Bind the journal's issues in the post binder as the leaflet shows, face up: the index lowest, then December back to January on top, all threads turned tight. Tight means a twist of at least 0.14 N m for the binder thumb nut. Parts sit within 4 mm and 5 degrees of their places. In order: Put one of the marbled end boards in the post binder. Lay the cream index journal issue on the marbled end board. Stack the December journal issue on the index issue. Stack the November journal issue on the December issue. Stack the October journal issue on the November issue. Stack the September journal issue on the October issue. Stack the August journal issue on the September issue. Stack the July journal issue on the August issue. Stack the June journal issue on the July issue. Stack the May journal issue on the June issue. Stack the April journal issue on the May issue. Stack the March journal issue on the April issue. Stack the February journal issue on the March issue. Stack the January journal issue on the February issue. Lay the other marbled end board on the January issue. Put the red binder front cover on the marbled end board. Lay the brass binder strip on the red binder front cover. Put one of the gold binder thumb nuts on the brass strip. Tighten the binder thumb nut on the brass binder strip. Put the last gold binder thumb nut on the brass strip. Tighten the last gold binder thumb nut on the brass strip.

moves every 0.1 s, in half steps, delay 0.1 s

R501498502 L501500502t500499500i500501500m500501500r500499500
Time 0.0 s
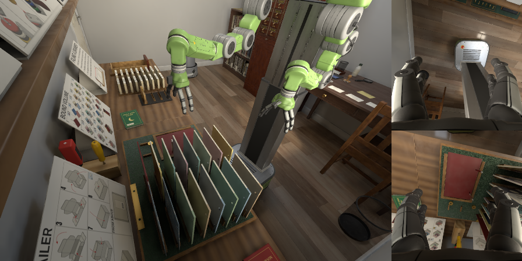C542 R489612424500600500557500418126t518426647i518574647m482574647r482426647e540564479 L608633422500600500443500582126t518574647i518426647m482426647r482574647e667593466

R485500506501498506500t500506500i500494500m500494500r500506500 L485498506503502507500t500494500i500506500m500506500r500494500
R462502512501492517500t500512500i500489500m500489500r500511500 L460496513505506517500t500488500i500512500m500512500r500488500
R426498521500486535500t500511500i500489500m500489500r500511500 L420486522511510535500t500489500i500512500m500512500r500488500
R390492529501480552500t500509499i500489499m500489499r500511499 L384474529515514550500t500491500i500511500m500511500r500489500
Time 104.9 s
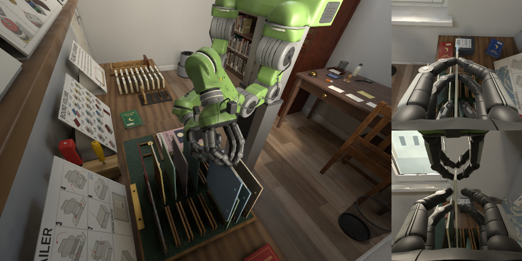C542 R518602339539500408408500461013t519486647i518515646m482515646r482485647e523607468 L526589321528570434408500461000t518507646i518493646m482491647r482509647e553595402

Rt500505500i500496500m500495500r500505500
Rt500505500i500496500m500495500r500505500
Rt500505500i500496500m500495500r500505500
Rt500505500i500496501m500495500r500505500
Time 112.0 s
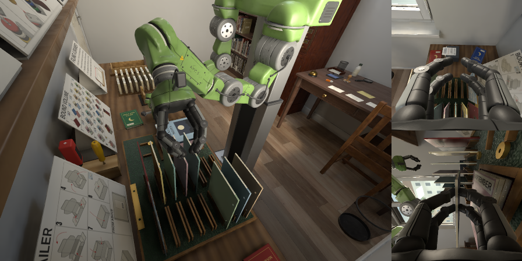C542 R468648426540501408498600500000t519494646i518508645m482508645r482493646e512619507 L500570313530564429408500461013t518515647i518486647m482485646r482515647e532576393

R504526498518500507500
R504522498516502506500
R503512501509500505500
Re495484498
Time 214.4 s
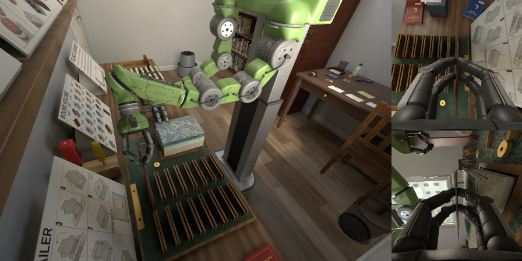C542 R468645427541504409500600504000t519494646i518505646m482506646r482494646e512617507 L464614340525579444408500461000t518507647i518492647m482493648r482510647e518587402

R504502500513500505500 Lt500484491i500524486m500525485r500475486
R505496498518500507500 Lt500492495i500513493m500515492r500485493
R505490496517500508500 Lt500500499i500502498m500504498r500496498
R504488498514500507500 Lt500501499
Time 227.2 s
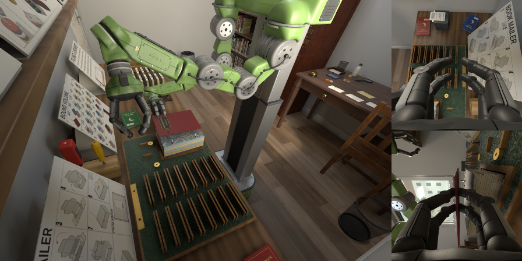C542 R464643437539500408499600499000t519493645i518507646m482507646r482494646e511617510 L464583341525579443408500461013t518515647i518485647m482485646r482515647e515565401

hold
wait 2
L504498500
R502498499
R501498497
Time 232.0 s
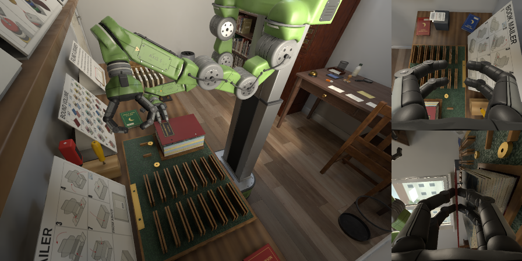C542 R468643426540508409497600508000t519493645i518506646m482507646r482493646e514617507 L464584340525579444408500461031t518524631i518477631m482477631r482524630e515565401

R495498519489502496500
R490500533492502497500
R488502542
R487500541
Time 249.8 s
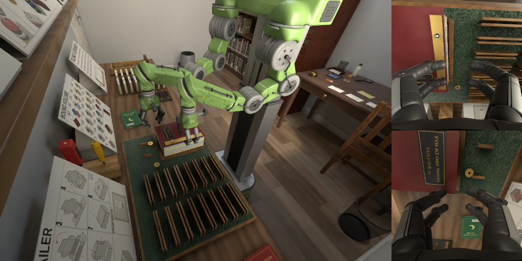C542 R455642423501600500418501443036t518474646i518526646m482526647r482474647e505600478 L501640391501600499540499408036t518527631i518474631m482474630r482526631e567603420

R480506465498400501500 L553498378
R480504465500400500500 L553496378
R480512465500402500500 L553496376
R483526466498410501500 L553498376
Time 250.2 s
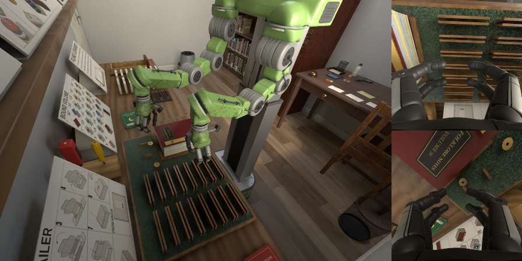C542 R450644414500600501485501401036t518474646i518526646m482526647r482474647e500598470 L513640362501600500540500408036t518527631i518474631m482474630r482526631e566601412

R488552477498438501500 L553498378
R492574486498470501500 L553496378
R498570495498490501500 L553496378
R499550498 L553496378e489478422
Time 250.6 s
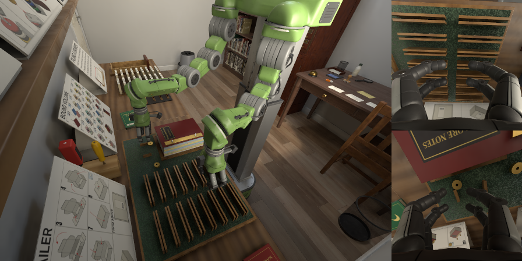C542 R447655410500600500514500401036t518474646i518526646m482526647r482474647e498600467 L522639339501600500540500408036t518527631i518474631m482474630r482526631e564599402

R501524502 L550496384
R502506504 L545494395
R502498504 L535494421
L523496448
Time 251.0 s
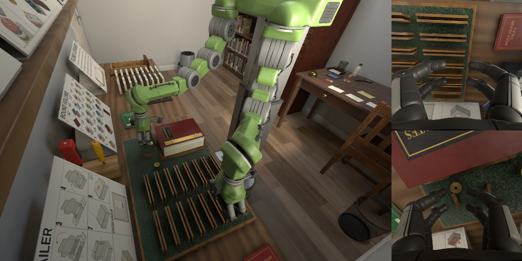C542 R447660409500600500514500401036t518474646i518526646m482526647r482474647e499602468 L532639315501600500540500408036t518527631i518474631m482474630r482526631e562595386

L509498476
L502496495
hold
hold
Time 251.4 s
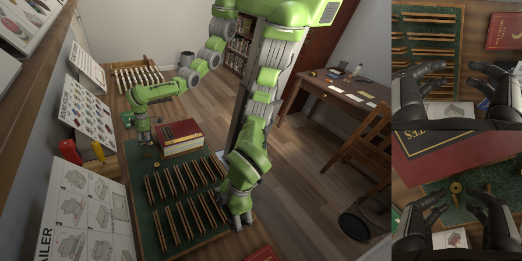C542 R447660409500600500514500401036t518474646i518526646m482526647r482474647e499602468 L534639310501600499540499408036t518527631i518474631m482474630r482526631e562593381

hold
hold
hold
L499498503
hold
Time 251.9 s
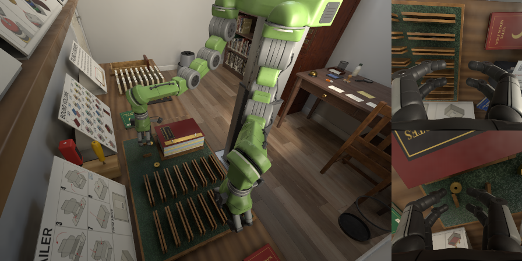C542 R447660409500600500514500401036t518474646i518526646m482526647r482474647e499602468 L534639310501600499540499408036t518527631i518474631m482474630r482526631e562594381

L500498504
hold
hold
R501512502
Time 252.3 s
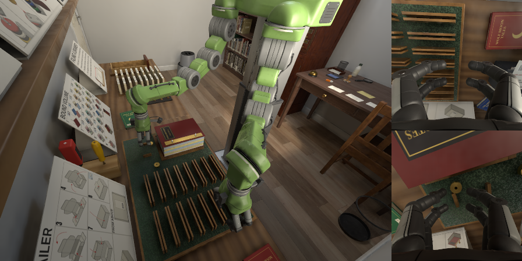C542 R447660409500600500514500401036t518474646i518526646m482526647r482474647e499602468 L534639311501600499540499408036t518527631i518474631m482474630r482526631e562594381

R501522502
R502526504
R500520504
R502512504
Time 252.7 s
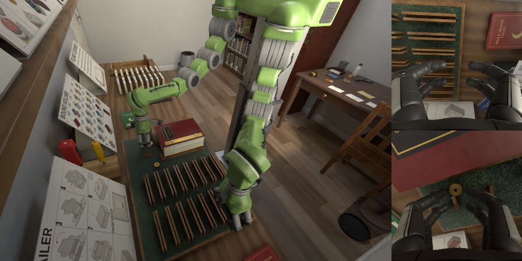C542 R447664409500600500514500401036t518474646i518526646m482526647r482474647e499603468 L534639311501600499540499408036t518527631i518474631m482474630r482526631e562594381

hold
hold
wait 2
Rt500502500i500498500m500497500r500503500
R502500504t500507500i500492500m500492500r500509500
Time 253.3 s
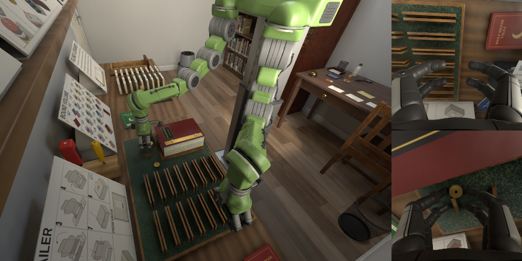C542 R447666409500600500514500401036t518474646i518526646m482526647r482474647e499603468 L534639311501600499540499408036t518527631i518474631m482474630r482526631e562594381

Rt500511500i500489500m500488500r500512500
Rt500510500i500490500m500495500r500506499
Rt500501500i500495500m500495500r500505499
Rt500504498i500492497m500493497r500507497
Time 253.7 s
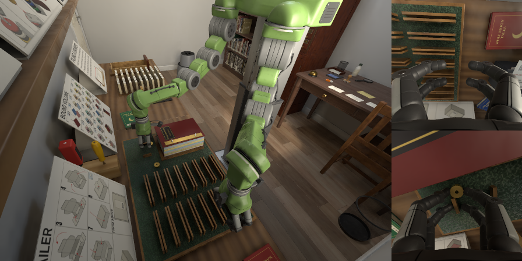C542 R447666409500600500514500401022t518482647i518520647m482517647r482484647e499603468 L534639311501600499540499408036t518527631i518474631m482474630r482526631e562594381

Rt500514494i500478490m500480491r500521491
Rt500524488i500467482m500469483r500531483
R503496503500500500500t500526487i500465481m500473484r500530483
Rm500475485
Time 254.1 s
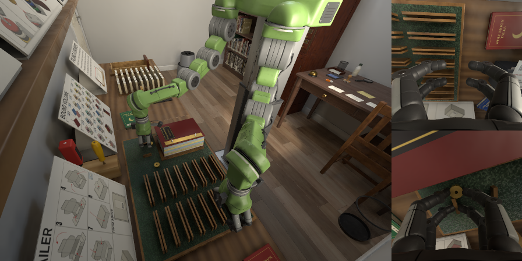C542 R447666410500600500514500401019t518483646i518517646m482509643r482490644e499603468 L534639311501600499540499408036t518527631i518474631m482474630r482526631e562594381

hold
hold
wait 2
R503492501
R503476503
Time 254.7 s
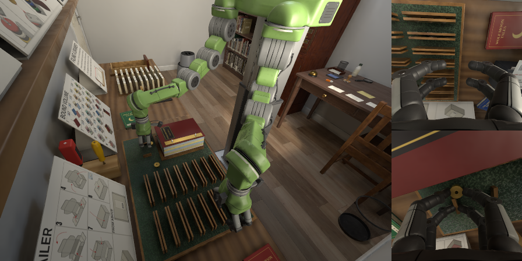C542 R447666410500600500514500401018t518483645i518517646m482509643r482490644e499603468 L534639311501600499540499408036t518527631i518474631m482474630r482526631e562594381

R505452502
R507416501
R515398500498494501500
R536412502500468500500
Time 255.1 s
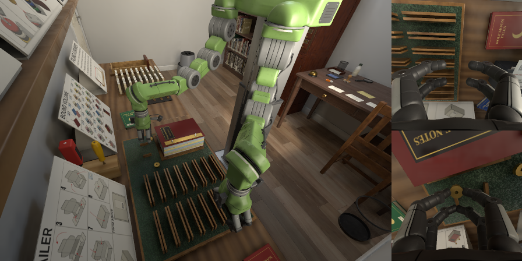C542 R448655409500600499514499401018t518483645i518517646m482504641r482494643e499601468 L534639311501600499540499408036t518527631i518474631m482474630r482526631e562594381

R557434501502440499500
R572462501502418499500
R581484501502406499500
R586496501502402499500
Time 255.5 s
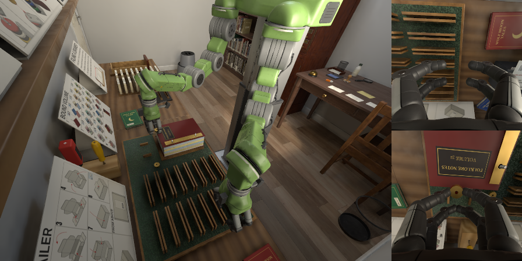C542 R460643409499600499556500417018t518483645i518517646m482504641r482494643e505600469 L534639311501600499540499408036t518527631i518474631m482474630r482526631e562594381

R588496501502400499500e547508512 Le499502498
R586496501502400499500
R586496501502402499500
R586498501502402499500
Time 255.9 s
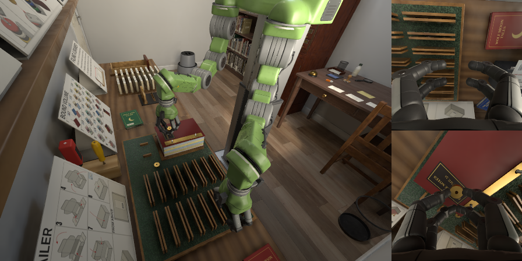C542 R478642408499600500597501475018t518483645i518517646m482504641r482494643e514604472 L534639311501600499540499408036t518527631i518474631m482474630r482526631e562594381

R583494500502402499500
R583494500501404497500
R583494500499404498500
R583496500500404500500
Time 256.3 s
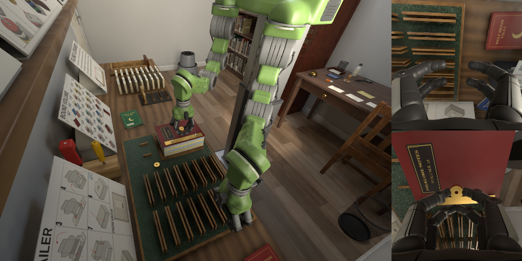C542 R496641408500600500590500544018t518483645i518517646m482504641r482494643e523607474 L534639311501600499540499408036t518527631i518474631m482474630r482526631e562594381

R582496499500404500500
R576494499502412499500
R566494501502424499500
R549496502499444498500
